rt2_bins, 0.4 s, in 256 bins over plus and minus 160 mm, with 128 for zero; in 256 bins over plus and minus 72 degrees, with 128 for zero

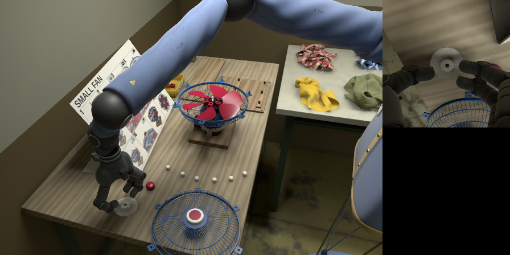R 785 317 28, 0 -1 -100, -26 -97 1, 37, tips 0 -30 159, 15 29 160, -15 28 160. Base. Camera 316 779 782, 34 -70 -62, -91 -41 -4

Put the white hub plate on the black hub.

0 128 128 111 128 128 128 194 128 128 128 128 128 128 128 128 128 128 128 128
